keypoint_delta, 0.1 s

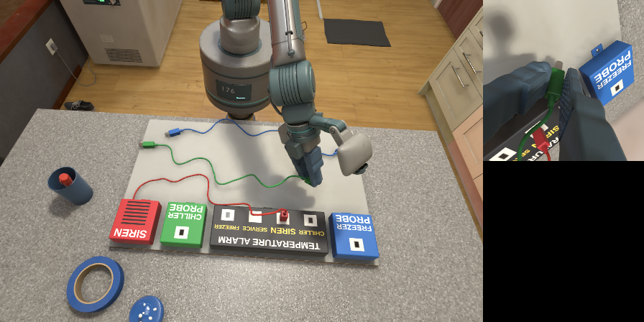R 181 570 311, 33 88 -34, 58 -47 -66, 15. Base. Camera 1574, 1 85 53, 100 -1 0

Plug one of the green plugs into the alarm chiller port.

R511496489484497482473513507 B500500500
